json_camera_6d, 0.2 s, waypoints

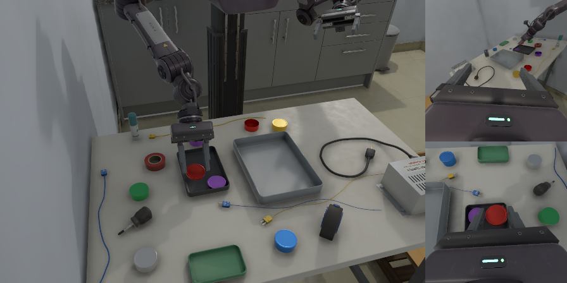R -45 70 907, 11 99 -11, -97 9 -22, 51. L 401 -358 1121, -39 73 -56, -84 -4 54, 110. Base. Camera 686, -1 -78 -62
{"right": {"position": [-0.045, 0.070, 0.907], "rotation": [0.212, -0.128, -0.969, -0.970, 0.089, -0.225], "gripper": 0.051}, "left": {"position": [0.401, -0.358, 1.121], "rotation": [-0.368, -0.682, -0.632, -0.844, -0.040, 0.535], "gripper": 0.110}, "base": [0.000, 0.000, 0.000]}

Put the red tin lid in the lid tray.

{"right": {"position": [-0.043, 0.078, 0.905], "rotation": [0.230, -0.080, -0.970, -0.968, 0.080, -0.237], "gripper": 0.046}, "left": {"position": [0.401, -0.358, 1.121], "rotation": [-0.369, -0.682, -0.631, -0.844, -0.039, 0.535], "gripper": 0.110}, "base": [0.000, 0.000, 0.000]}
